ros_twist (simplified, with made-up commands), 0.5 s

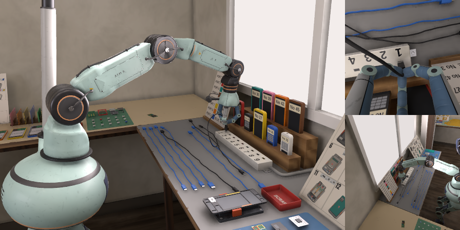R 633 102 69, -6 9 -99, 70 72 2, 0, tips 0 -7 132, 5 5 133, -7 4 131. Base. Camera -63 -1049 515, 34 89 -29, 93 -37 -4

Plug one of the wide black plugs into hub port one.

twist: {linear: {x: 0.000, y: 0.000, z: 0.010}, angular: {x: 0.00, y: 0.00, z: 0.00}}
gripper: {position: 0.000}
thumb: {thumb_x: 0.000, thumb_y: -0.004, thumb_z: 0.003}
index: {index_x: 0.007, index_y: 0.004, index_z: 0.007}
middle: {middle_x: -0.007, middle_y: 0.003, middle_z: 0.004}
cmd_vel: {linear: {x: 0.000, y: 0.000}, angular: {z: 0.000}}
